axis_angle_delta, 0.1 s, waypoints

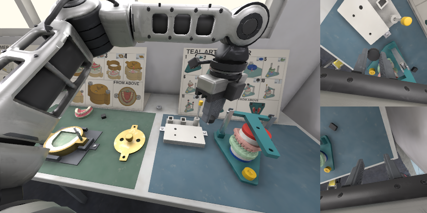R 435 -348 163, 0 0 -100, 12 -99 0, 44. L 405 3 125, 0 0 -100, 78 -63 0, 26. Base. Camera 121 36 328, 75 33 -57, 40 -91 0

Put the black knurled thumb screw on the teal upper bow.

right position: 0.0 0.0 -0.1; rotation: 0.01 0.44 0.90 0.8
left position: -0.1 -6.7 3.8; rotation: 0.01 0.01 1.00 13.1; gripper: 0.0
base: 0.0 0.0 0.0
